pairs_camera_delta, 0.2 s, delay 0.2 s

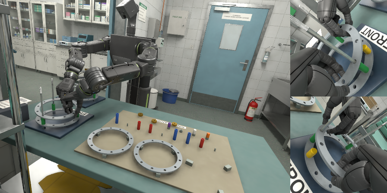R -379 28 785, -21 94 26, -1 27 -96, 0, tips 12 36 103, 19 46 104, 5 45 103, -9 36 47, -18 35 43. L -307 70 689, -21 94 27, 93 28 -25, 14, tips 13 -25 104, 20 -50 105, 5 -52 104, -8 -36 47, -18 -35 43. Base. Camera 400, 13 -94 -33

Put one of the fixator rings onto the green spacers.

R: position x=+0 y=+0 z=+0 rotation rx=+0.0 ry=-0.1 rz=+0.0 grip=+4 thumb thumb_x=+0 thumb_y=-4 thumb_z=+0 index index_x=+0 index_y=+3 index_z=+0 middle middle_x=+0 middle_y=+5 middle_z=+0 ring ring_x=+0 ring_y=+0 ring_z=+0 little little_x=+0 little_y=+0 little_z=+0 | L: position x=+0 y=+0 z=+0 rotation rx=+0.0 ry=+0.1 rz=+0.0 grip=+7 thumb thumb_x=+0 thumb_y=+3 thumb_z=+0 index index_x=+0 index_y=-4 index_z=+0 middle middle_x=+0 middle_y=-4 middle_z=+0 ring ring_x=+0 ring_y=+0 ring_z=+0 little little_x=+0 little_y=+0 little_z=+0 | base forward=+0 left=+0 turn_left=+0.0
